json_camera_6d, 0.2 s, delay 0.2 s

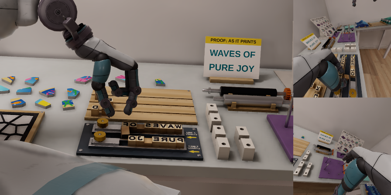R 376 -106 675, -5 89 45, 37 -40 84, 119, tips 21 -14 152, 30 130 154, 6 130 155. L -63 24 886, 7 99 11, -90 11 -42, 9, tips 22 -37 152, 23 -79 154, 8 -54 91. Camera 502, 5 -89 -45
{"right": {"position": [0.376, -0.106, 0.675], "rotation": [-0.926, -0.206, 0.316, 0.374, -0.398, 0.838], "gripper": 0.119, "thumb": [0.021, -0.014, 0.152], "index": [0.030, 0.130, 0.154], "middle": [0.006, 0.130, 0.155]}, "left": {"position": [-0.063, 0.024, 0.886], "rotation": [0.424, 0.075, -0.903, -0.903, 0.108, -0.415], "gripper": 0.009, "thumb": [0.022, -0.037, 0.152], "index": [0.023, -0.079, 0.154], "middle": [0.008, -0.054, 0.091]}}

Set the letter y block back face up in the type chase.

{"right": {"position": [0.376, -0.106, 0.674], "rotation": [-0.926, -0.207, 0.315, 0.374, -0.398, 0.838], "gripper": 0.119, "thumb": [0.021, -0.014, 0.152], "index": [0.030, 0.130, 0.154], "middle": [0.006, 0.130, 0.155]}, "left": {"position": [-0.051, 0.029, 0.896], "rotation": [0.154, 0.056, -0.987, -0.988, 0.034, -0.152], "gripper": 0.016, "thumb": [0.021, -0.032, 0.154], "index": [0.023, -0.084, 0.155], "middle": [0.008, -0.054, 0.093]}}
